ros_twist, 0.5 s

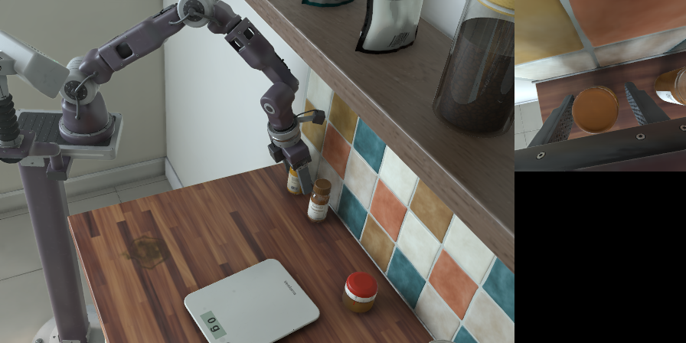R 617 -109 35, 32 14 -94, 40 -91 0, 69. Camera 399 -1158 952, 9 76 -65, 100 -4 8

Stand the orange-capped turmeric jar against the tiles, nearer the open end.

twist: {linear: {x: -0.022, y: -0.009, z: 0.046}, angular: {x: 0.00, y: 0.00, z: 0.00}}
gripper: {position: 0.076}
